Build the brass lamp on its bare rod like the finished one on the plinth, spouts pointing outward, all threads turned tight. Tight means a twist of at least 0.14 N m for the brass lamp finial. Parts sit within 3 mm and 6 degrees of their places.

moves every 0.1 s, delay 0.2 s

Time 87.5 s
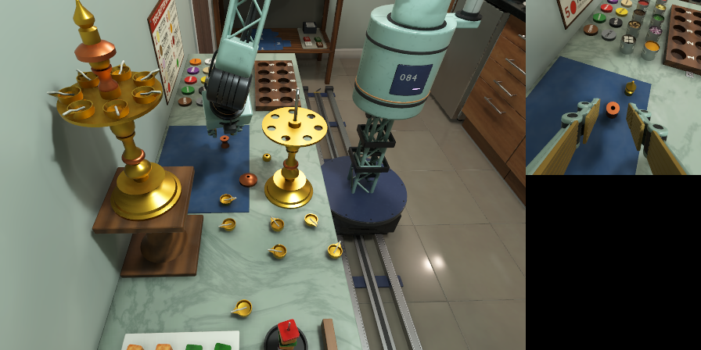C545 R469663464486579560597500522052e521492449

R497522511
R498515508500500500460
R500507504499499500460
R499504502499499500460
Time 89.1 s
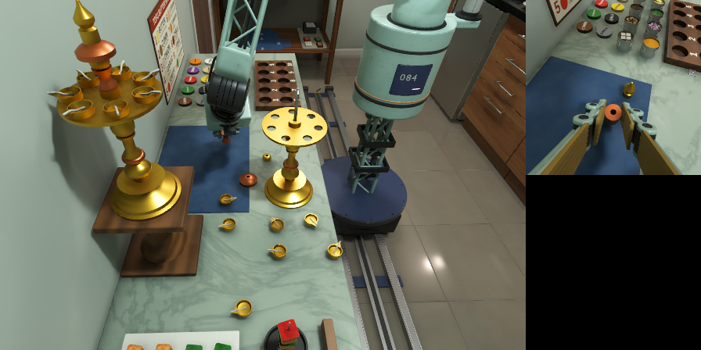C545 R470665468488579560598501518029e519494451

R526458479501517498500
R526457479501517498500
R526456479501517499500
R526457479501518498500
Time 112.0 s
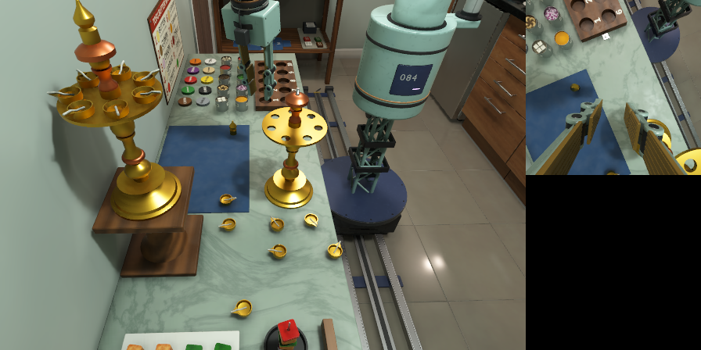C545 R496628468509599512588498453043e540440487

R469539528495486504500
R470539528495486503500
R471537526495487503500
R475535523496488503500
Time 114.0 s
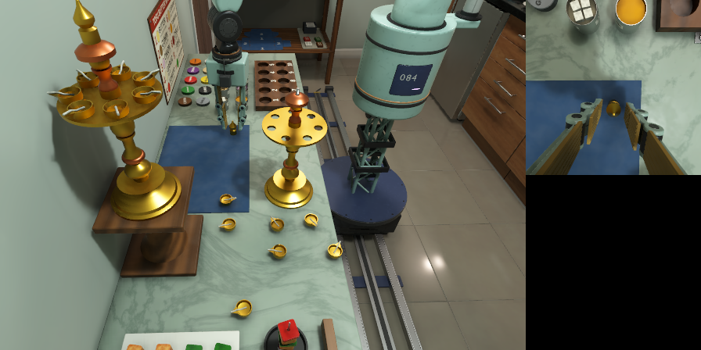C545 R474673489500600500599500488043e502475499

R500501500500500500468
R500501500
hold
hold
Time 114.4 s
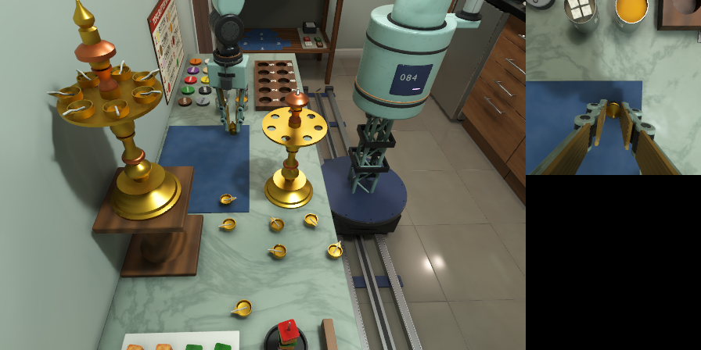C545 R474674489500600500599500489025e502475499

hold
hold
R500493499
R502484497500499500500
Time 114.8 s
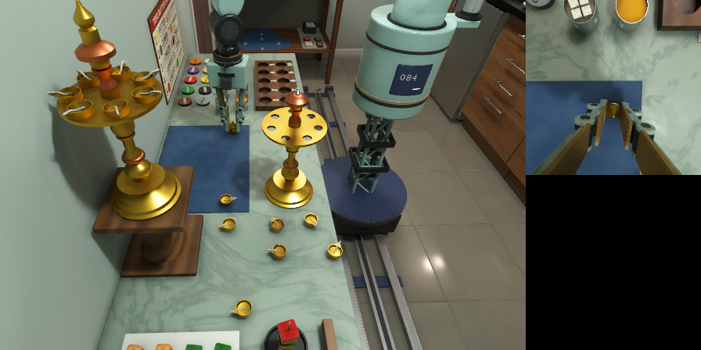C545 R474674489500600500599500489025e502475499

R506471492500494500500
R509463486500489500500
R514461480500485499500
R516462476500483499500
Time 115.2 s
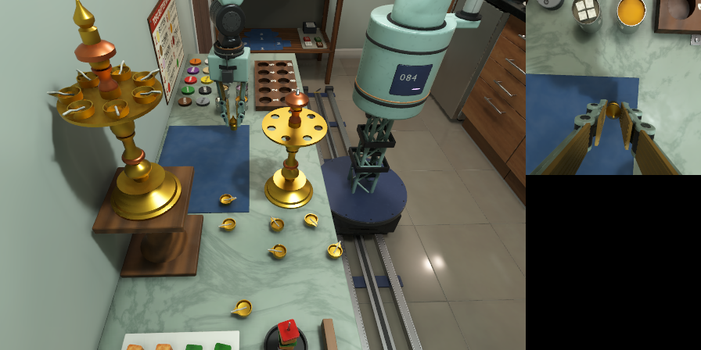C545 R475666487499600500600501495025e506470499

R516463475500482499500
R517462475500481499500
R517462475500481499500
R517462475500482499500
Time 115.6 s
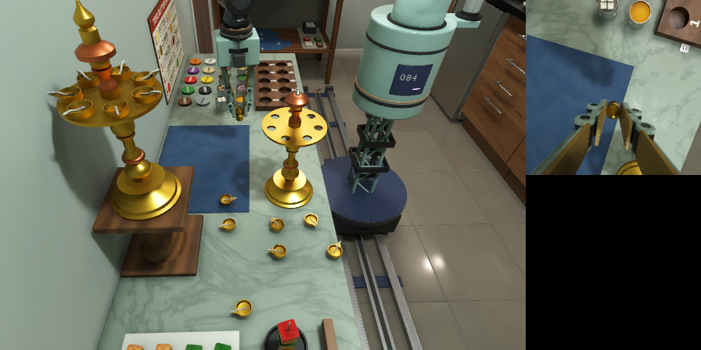C545 R483647475499600500597501524025e523452493

R517463474500482499500
R517463474500481498500
R516463474500481498500
R516464475499482499500
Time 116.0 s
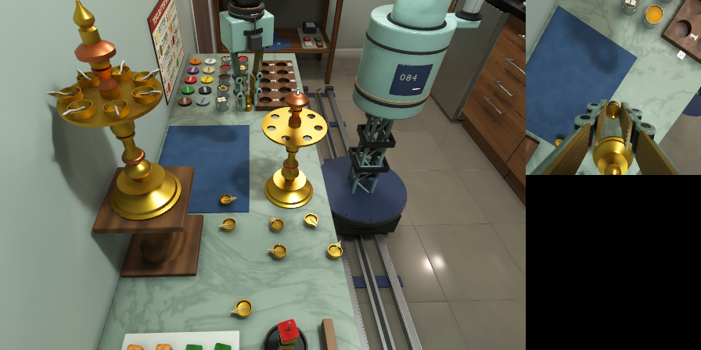C545 R490632465499600501588501547025e534443491

R517465475499482499500
R517465474499482499500
R517464474500481499500
R517464475500481499500
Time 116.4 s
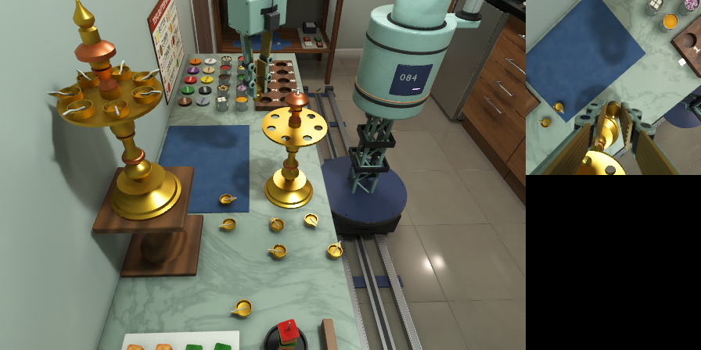C545 R498614453499600500569501572025e552431489

R517463475500482499500
R516463475499482499500
R517464474499482499500
R517467473500482499500
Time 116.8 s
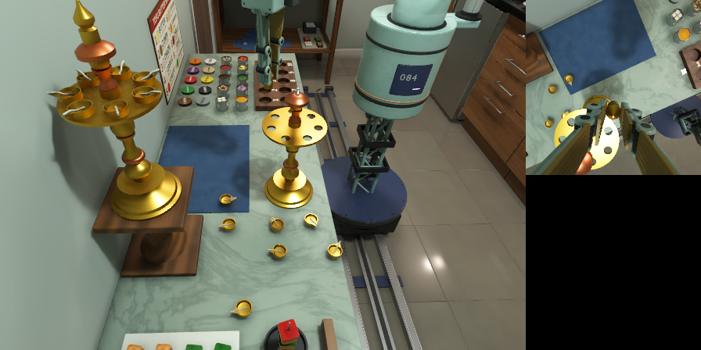C545 R505598442499600501546500589025e565423490

R519472471500482499500
R520479469500482498500
R520486469499483498500
R519494470499484499500
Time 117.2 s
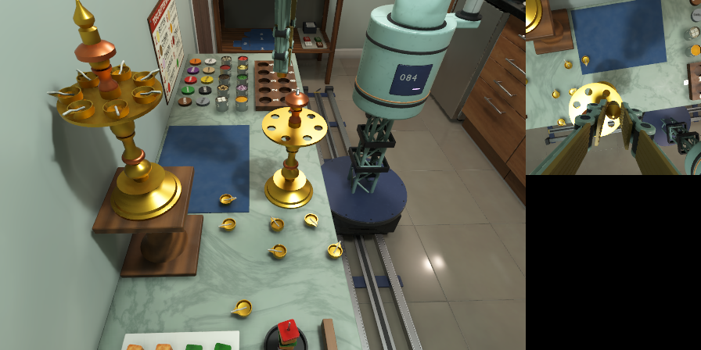C545 R513586429499600501520499598025e575419488

R514501478499489499500
R509505487499494499500
R503504495
hold
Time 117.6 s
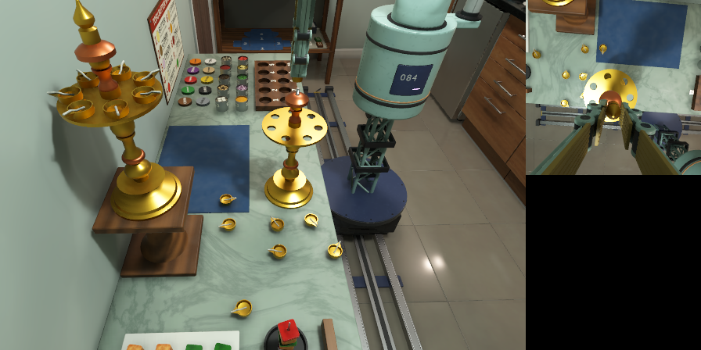C545 R520585420499600501503499600025e578420484

R499500501499500500500
R500500500
hold
R500502500
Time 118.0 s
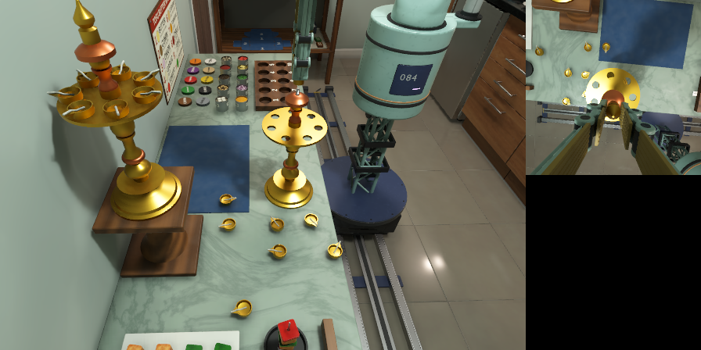C545 R520585419500600500501500600025e577420483

R499505500
R499507499
R500507500
R500507500
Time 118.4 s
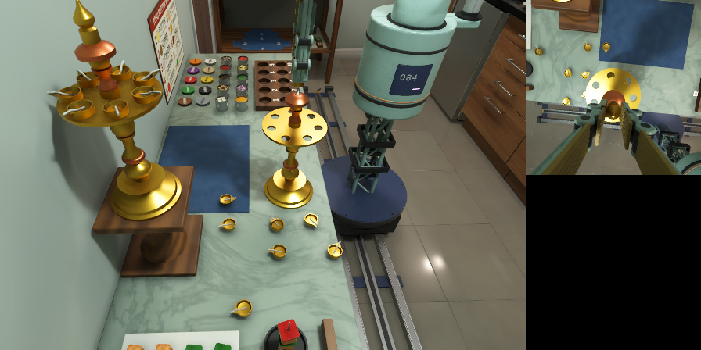C545 R520587419500600500501500600025e576421482

R500507500
R500506500
R500506500
hold
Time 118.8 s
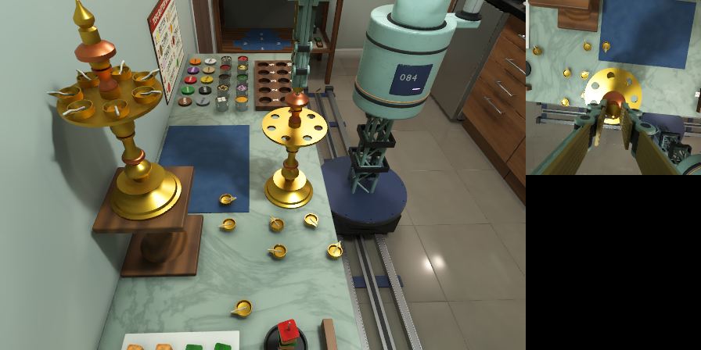C545 R520590419500600500501500600025e576422481

hold
R500501499500517500500
R500501499500534500500
R500501499500540500500
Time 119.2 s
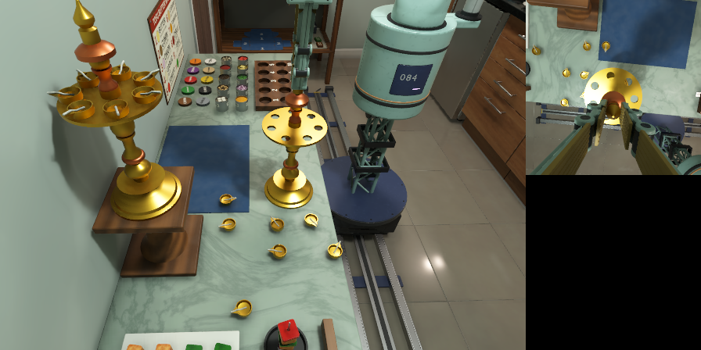C545 R520591419500600500512500599025e575422481

R499501500500541500500
R499501499500541500500
R500501499500540500500
R500501499500540500500
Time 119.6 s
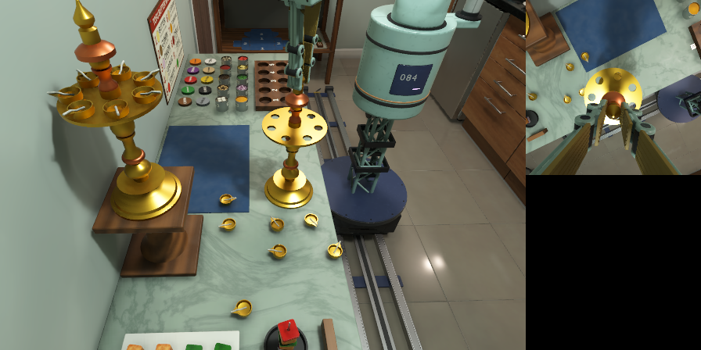C545 R520591419500600500561500579025e575422481

R499501499500541500500
R499501499499541500500
R499501499499541500500
R499501499500541500500
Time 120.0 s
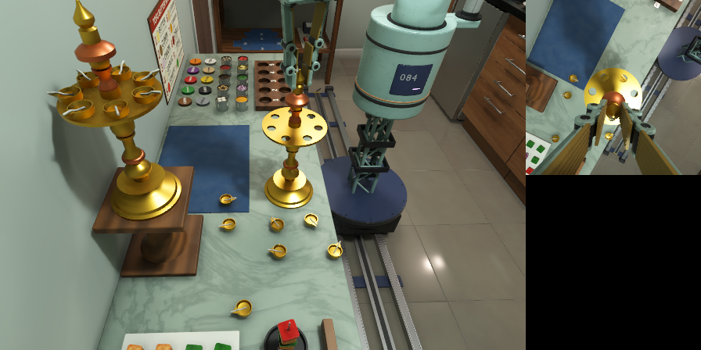C545 R520591419500600500595500530025e575422481

R499501499500540500500
R499501499500540500500
R499501499500541500500
R499501499500541500500
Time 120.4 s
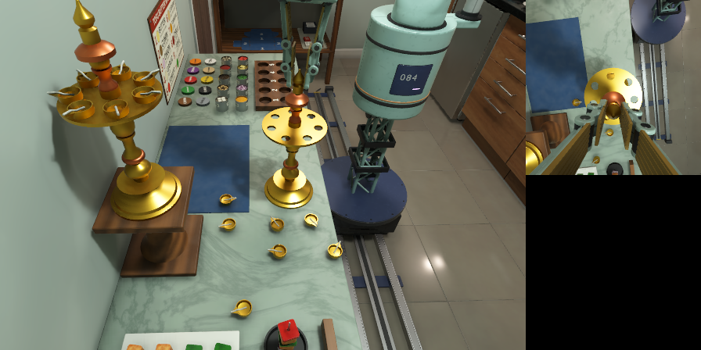C545 R520591419500600500593500462025e575422481

R499500499500541500500
R499500499500541500500
R499500499500540500500
R499500499500540500500
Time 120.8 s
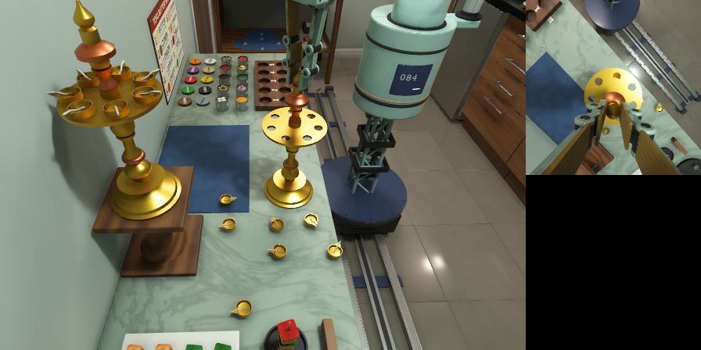C545 R520591419500600500553500415025e575422481

R499500499500541500500
R499500499500541500500
R499500499500541500500
R499500499500541500500
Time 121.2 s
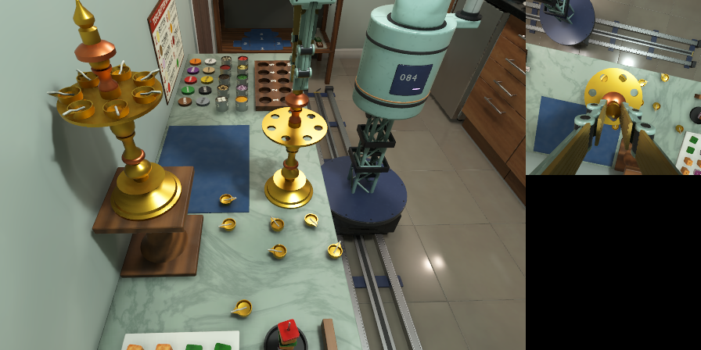C545 R520591419500600500495500400025e575422481

R499500500500540500500
R499500500500540500500
R499500500500541500500
R499500500500541500500
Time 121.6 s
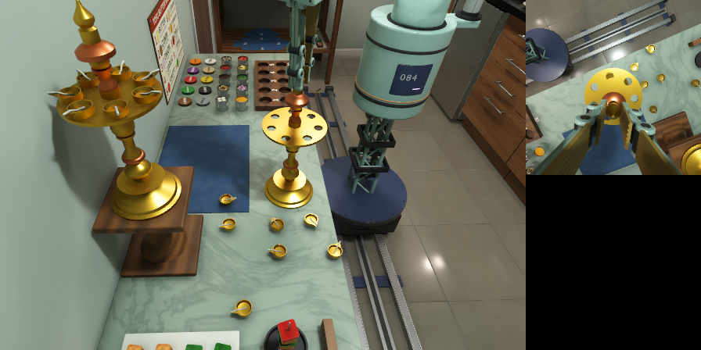C545 R520591419500600500438500421025e575422481

R499500500500540500500
R499500500500540500500
R499500500500541500500
R499500500500540500500
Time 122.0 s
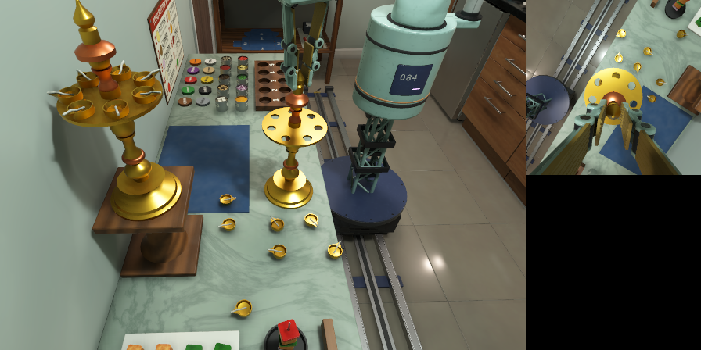C545 R520591419500600500407500464025e575422481

R499500500500540500500
R499500500500541500500
R499500500500533500510
R499500500500519500500
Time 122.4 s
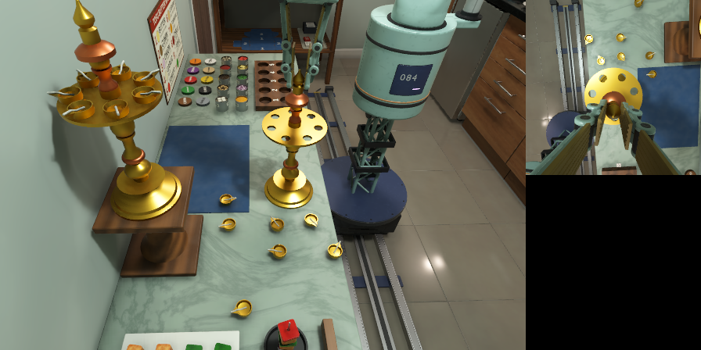C545 R520591419500600500405500532025e575422481

R499500500500507500500
R500500500500502500500
hold
hold
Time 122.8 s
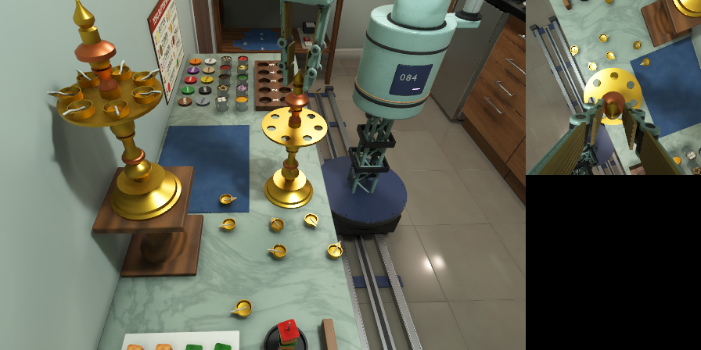C545 R520591419500600500413500549035e575422481

hold
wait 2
R500500500500483500500
R500500500500466500500
R500500500500459500500
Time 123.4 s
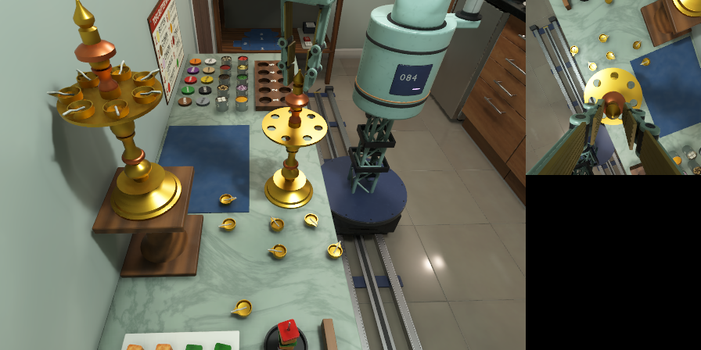C545 R520591419500600500408500540035e575422481

R500500500500459500500
R500500500500460500500
R500500500500460500500
R500500500500460500500
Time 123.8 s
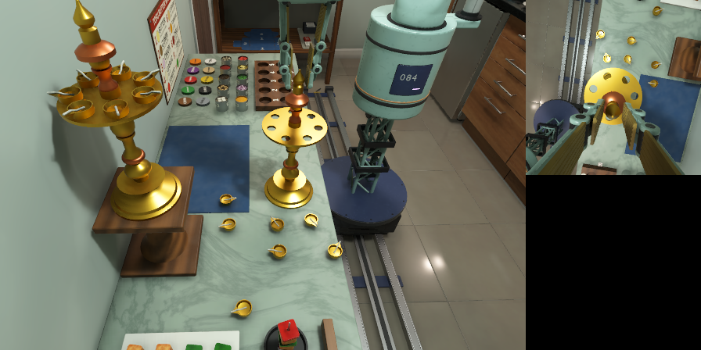C545 R520591419500600500402500479035e575422481

R500500500500460500500
R500500500500460500500
R500500500500460500500
R500500500500460500500
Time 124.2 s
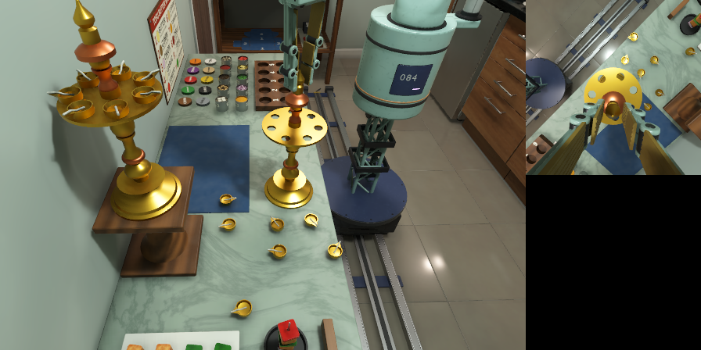C545 R520591419500600500427500432035e575422481

R500500500500459500500
R500500500500460500500
R500500500500460500500
R500500500500460500500
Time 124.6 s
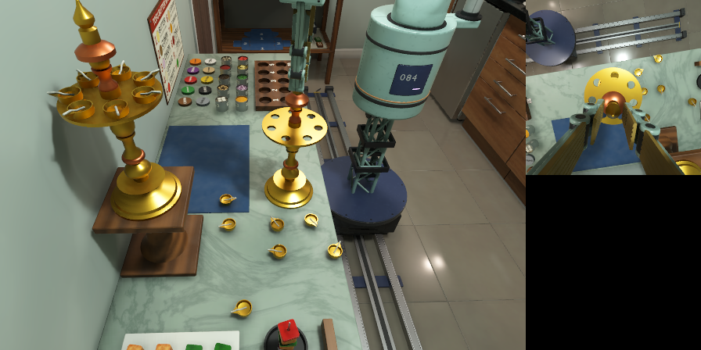C545 R520591419500600500488500401035e575422481

R500500500500460500500
R500500500500460500500
R500500500500460500500
R500500500500460500500
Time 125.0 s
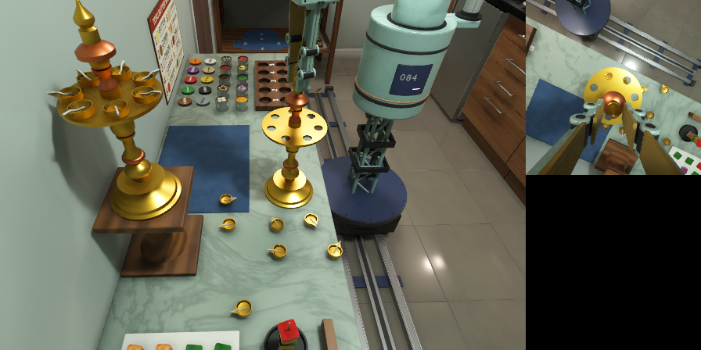C545 R520591419500600500547500412035e575422481

R500500500500460500500
R500500500500459500500
R500500500500460500500
R500500500500460500500
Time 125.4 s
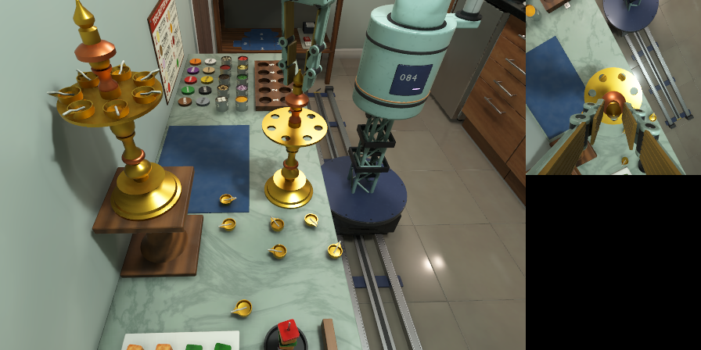C545 R520591419500600500590500456035e575422481

R500500500500460500500
R500500500500460500500
R500500500500460500500
R500500500500460500500
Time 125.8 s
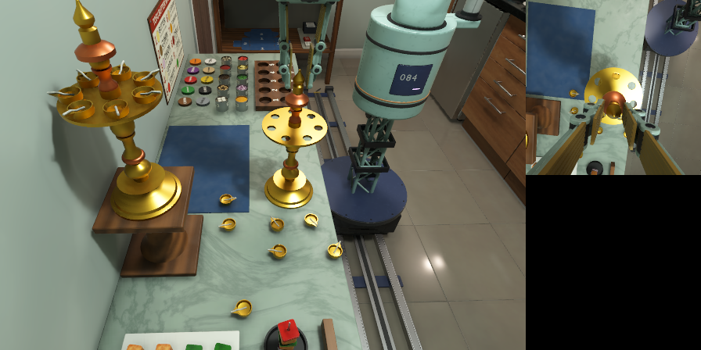C545 R520591419500600500599500516035e575422481

R500500500500460500500
R500500500500460500500
R500500500500460500500
R500500500499460500500
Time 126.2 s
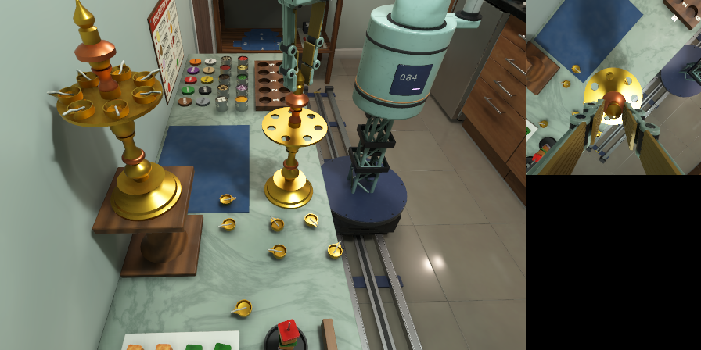C545 R520591419500600500571500570035e575423481

R500500500499460500500
R500500500500460500500
R500500500500460500500
R500500500500460500465
